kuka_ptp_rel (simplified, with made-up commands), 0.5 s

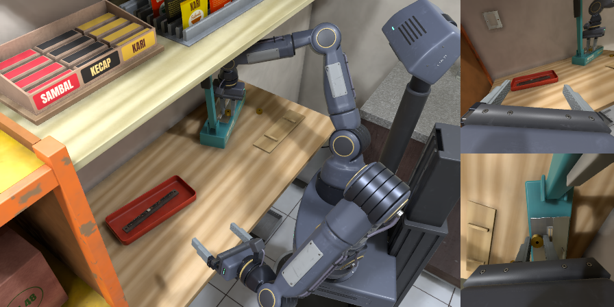R joints 21 27 30 84 -34 78 -77, 498 -271 90, 0 0 -100, 100 5 0, 25. L joints 41 -3 -14 133 76 76 20, 365 295 153, 81 -58 -13, -59 -76 -27, 110. Torso joints 434. Base. Camera 176 830 998, 20 -69 -70, -96 -28 0

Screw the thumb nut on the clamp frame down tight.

R: PTP_REL {A1 -7.39, A2 -1.28, A3 -10.86, A4 -0.14, A5 4.75, A6 -1.93, A7 53.06}
R: GRIP(18.9)
L: PTP_REL {A1 -0.03, A2 0.05, A3 0.03, A4 -0.03, A5 0.04, A6 -0.05, A7 0.00}
